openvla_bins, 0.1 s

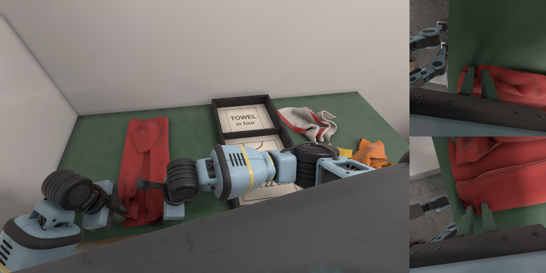R -114 221 566, -31 62 72, -12 -78 61, 16. L -250 232 558, 17 59 79, -13 -78 61, 15. Base. Head -15 52. Camera 1399, 0 -61 -79

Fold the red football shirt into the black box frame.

128 127 129 127 129 127 26 128 127 129 129 129 129 25 128 128 128 128 128
